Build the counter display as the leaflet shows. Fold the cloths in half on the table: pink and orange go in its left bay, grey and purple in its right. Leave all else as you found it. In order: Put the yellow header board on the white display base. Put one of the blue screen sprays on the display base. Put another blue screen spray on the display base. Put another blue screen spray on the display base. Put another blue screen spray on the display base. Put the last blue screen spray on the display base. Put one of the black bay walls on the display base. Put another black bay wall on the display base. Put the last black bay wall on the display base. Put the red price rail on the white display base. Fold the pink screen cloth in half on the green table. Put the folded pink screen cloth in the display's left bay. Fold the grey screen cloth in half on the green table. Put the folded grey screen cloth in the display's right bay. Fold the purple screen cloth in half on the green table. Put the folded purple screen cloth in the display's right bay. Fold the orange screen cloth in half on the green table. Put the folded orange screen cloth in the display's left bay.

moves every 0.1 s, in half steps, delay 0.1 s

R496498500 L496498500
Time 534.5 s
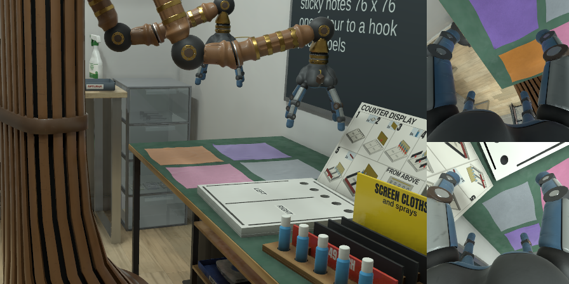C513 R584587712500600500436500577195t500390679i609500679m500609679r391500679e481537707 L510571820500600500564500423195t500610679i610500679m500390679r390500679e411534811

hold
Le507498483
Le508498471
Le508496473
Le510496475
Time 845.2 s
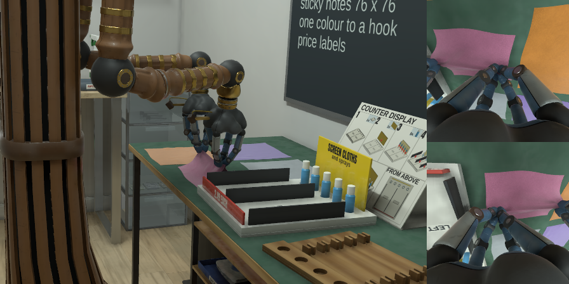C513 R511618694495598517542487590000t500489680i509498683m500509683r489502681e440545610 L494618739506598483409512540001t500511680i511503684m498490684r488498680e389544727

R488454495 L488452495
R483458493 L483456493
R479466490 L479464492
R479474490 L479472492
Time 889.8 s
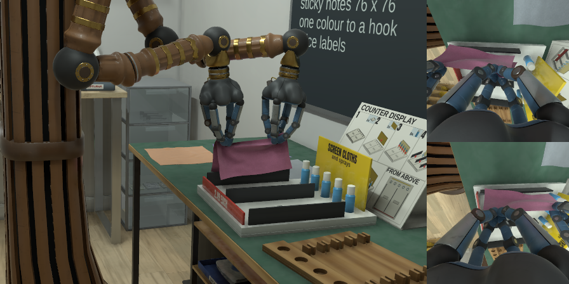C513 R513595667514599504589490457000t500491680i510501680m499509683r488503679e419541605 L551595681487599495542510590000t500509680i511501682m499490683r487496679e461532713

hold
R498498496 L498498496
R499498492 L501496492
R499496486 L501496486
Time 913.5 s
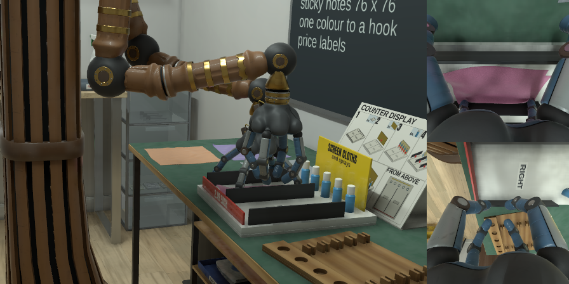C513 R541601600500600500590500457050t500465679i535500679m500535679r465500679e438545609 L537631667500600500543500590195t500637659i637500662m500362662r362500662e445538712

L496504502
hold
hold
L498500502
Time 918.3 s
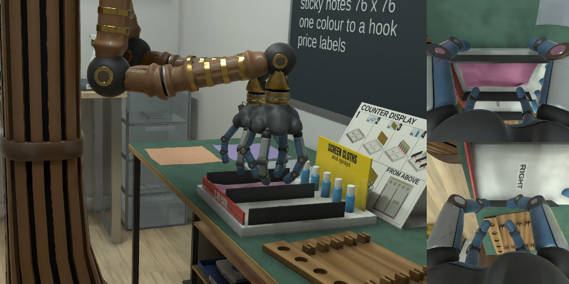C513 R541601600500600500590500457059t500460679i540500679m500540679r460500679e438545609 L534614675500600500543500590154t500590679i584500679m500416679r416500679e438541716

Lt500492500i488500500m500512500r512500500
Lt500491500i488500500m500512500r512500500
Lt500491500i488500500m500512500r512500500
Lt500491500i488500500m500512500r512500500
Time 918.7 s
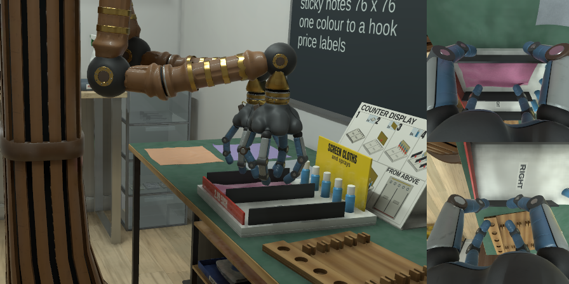C513 R541601600500600500590500457059t500460679i540500679m500540679r460500679e438545609 L534614675500600500543500590133t500581679i571500679m500428679r429500679e438541716

Lt500491500i488500500m500512500r512500500
Lt500490500i488500500m500512500r512500500
Lt500488500i488500500m500512500r512500500
Lt500488500i488500500m500513500r512500500
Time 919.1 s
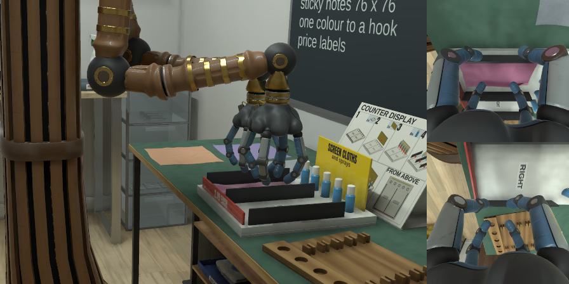C513 R541601600500600500590500457059t500460679i540500679m500540679r460500679e438545609 L534614675500600500543500590107t500569679i557500679m500443679r443500679e438541716

Lt500488500i488500500m500513500r512500500
Lt500487500i494500500m500506500r505500500
Lt500487500i494500500m500506500r505500500
Lt500487500r504500500
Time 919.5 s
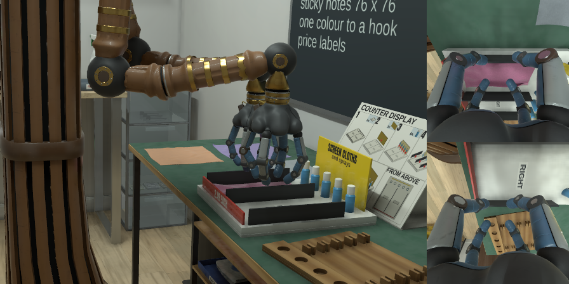C513 R541601600500600500590500457059t500460679i540500679m500540679r460500679e438545609 L534614675500600500543500590077t500553679i543500679m500457679r457500679e438541716

Lt500496498i491500497m500510497r509500497
Lt500498500i499500500m500502500r502500500
Lt500497499i497500499m500503499r503500499
Lt500489497i489500496m500511496r511500496
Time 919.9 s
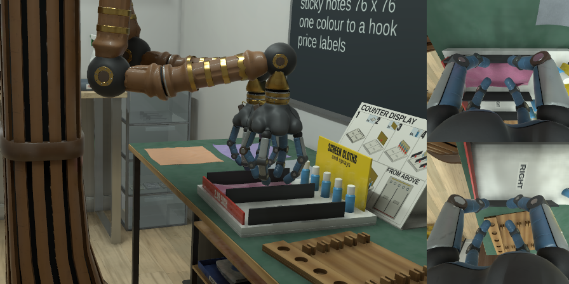C513 R541601600500600500590500457059t500460679i540500679m500540679r460500679e438545609 L534614675500600500543500590060t500543678i537500678m500463678r463500678e438541716

Lt500498501i502500501m500498501r498500501
Lt500501502
Lt500504502
hold
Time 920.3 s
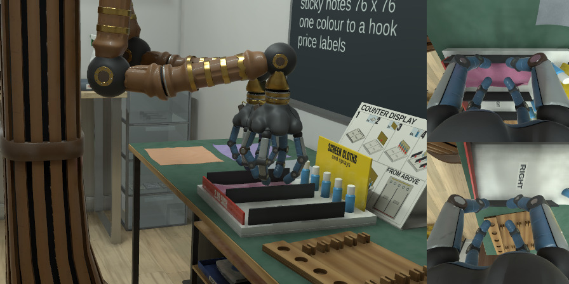C513 R541601600500600500590500457059t500460679i540500679m500540679r460500679e438545609 L534614675500600500543500590057t500539679i538500679m500463679r462500679e438541716

Li501500500
Lm500499500
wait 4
L500498500
L502498498
L504498498
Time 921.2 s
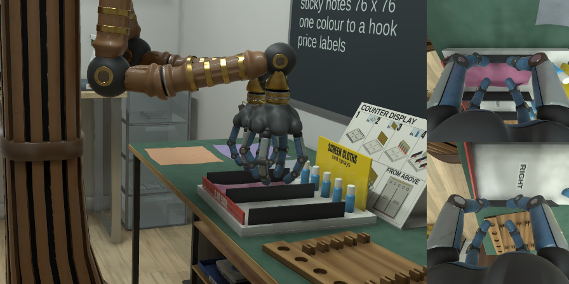C513 R541601600500600500590500457059t500460679i540500679m500540679r460500679e438545609 L535614675500600500543500590060t500540679i540500679m500460679r460500679e439541716

L504498496500500502500
L506498494498500502500
L508498495498500502500
L508496495498500502500
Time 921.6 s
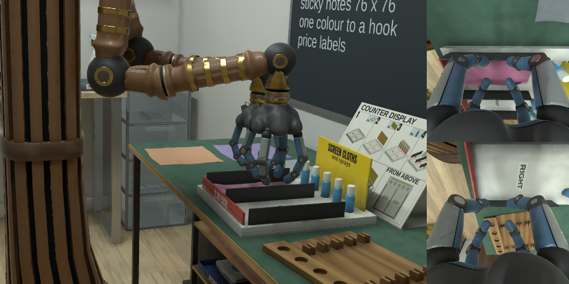C513 R541601599500600500590500457059t500460679i540500679m500540679r460500679e438545609 L537614673499600499543501590060t500540679i540500679m500460679r460500679e441540715

L508496495498500502500
L510496495498500502500
L511496493498500502500
L511498493498500502500
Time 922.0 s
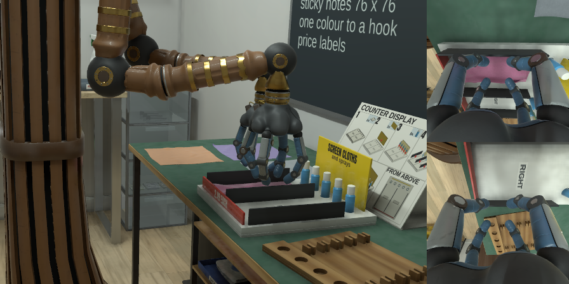C513 R541601600500600500590500457059t500460679i540500679m500540679r460500679e438545609 L539613672497600498543503590060t500540679i540500679m500460679r460500679e445539714

L511496493498500502500
L511496493
L508498495498500502500
L510496495498500502500
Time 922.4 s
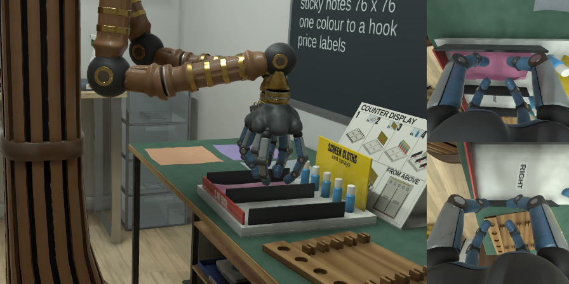C513 R541601600500600500590500457059t500460679i540500679m500540679r460500679e438545609 L542613670495600497543505590060t500540679i540500679m500460679r460500679e449537713

L511496493498500502500
L511496493498500502500
L511496493498500502500
L511496493498500502500
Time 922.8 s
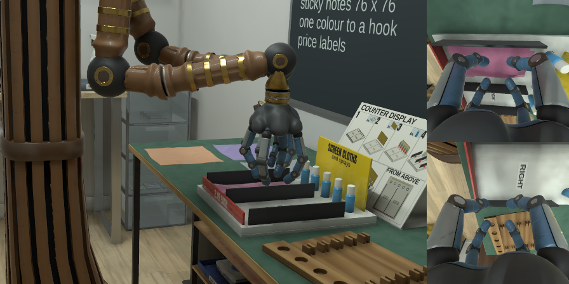C513 R541601600500600500590500457059t500460679i540500679m500540679r460500679e438545609 L545613668493600495543507590060t500540679i540500679m500460679r460500679e453535712

L508498495498500502500e517490487
L510496495498500502500
R496498504 L511496493
R493498510 L511498493498500502500
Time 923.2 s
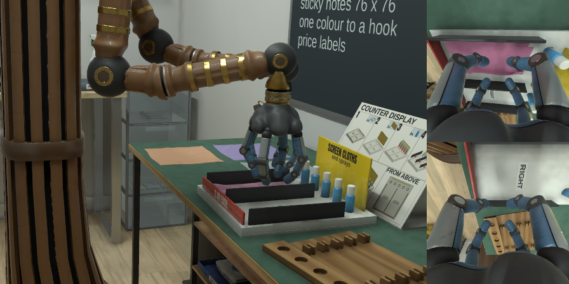C513 R541601600500600500590500457059t500460679i540500679m500540679r460500679e438545609 L548613666491599494543509590060t500540679i540500679m500460679r460500679e457533709

R489500515500500498500 L511496493
R484502521500500496500 L511494493498500502500
R482502527500500494500 L508496495498500502500
R479504533500500494500 L508496495498500502500
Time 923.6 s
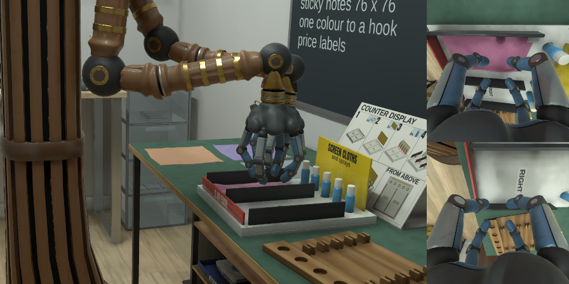C513 R539602603502600500590498457059t500460679i540500679m500540679r460500679e435545609 L550612664489599493543511590060t500540679i540500679m500460679r460500679e460531708

R475504538500500494500 L511496493498500502500
R470506546500500494500 L511498493498500502500
R468506548501500492500 L511496493
R470506550501498492500 L511496493498500502500
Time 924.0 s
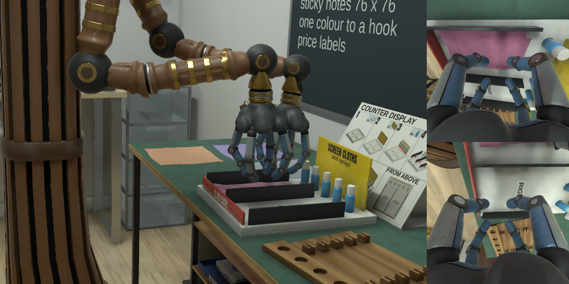C513 R534603612506600500590494457059t500460679i540500679m500540679r460500679e427543608 L553612662488599491543513589060t500540679i540500679m500460679r460500679e465528707

R468506550501498492500 L508496495
R468506548501500492500 L508496495498500502500
R470506548503500492500 L506498496
R470508550503500492500 L506498496
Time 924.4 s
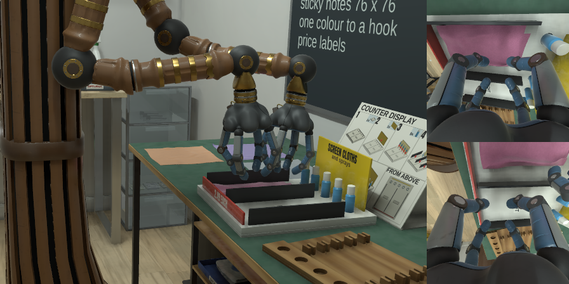C513 R528605623512599500590489457059t500460679i540500679m500540679r460500679e417541606 L555612661486598490542515589060t500540679i540500679m500460679r460500679e469525705

R472508550500500494500 L504496496
R478508549500500494500 L500496498498500500500
R486510549
R492512552500498496500 L498500502
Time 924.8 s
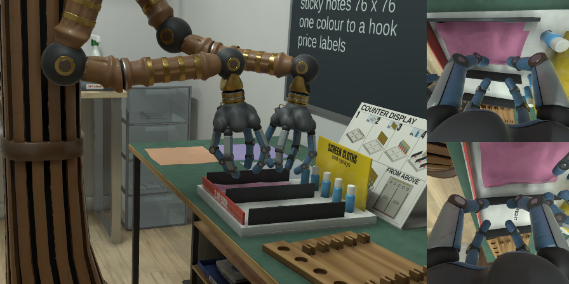C513 R523607634517599500589485457059t500460679i540500679m500540679r460500679e412538605 L556611660485598489542516589060t500540679i540500679m500460679r460500679e470524704

R500512548
R503512544
R505510537
R506508531502500500500
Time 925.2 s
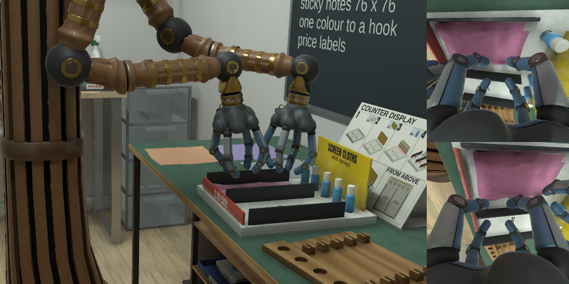C513 R524610644518598500589484458059t500460679i540500679m500540679r460500679e414539605 L557612660486598489542516589060t500540679i540500679m500460679r460500679e471524705

R504504524
R501504518
R499502512
hold
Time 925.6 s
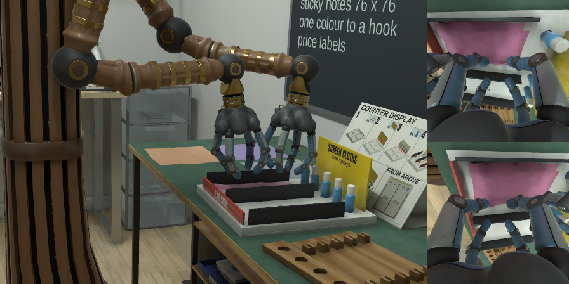C513 R526612649518598501589484457059t500460679i540500679m500540679r460500679e417540606 L556612660486598489542516589060t500540679i540500679m500460679r460500679e470524705

hold
hold
R498504502498500500500 L498502502
R498508502496500498500 L498506502498500500500
R500512502496500498500 L500512504494500498500
